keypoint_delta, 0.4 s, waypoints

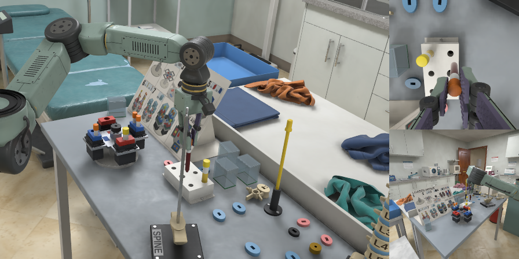R 37 605 1049, 0 100 0, -85 0 -53, 14. Base. Camera 788, 4 48 88, 100 -8 0

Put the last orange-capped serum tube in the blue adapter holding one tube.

R377433565497501494502501505 B500500500
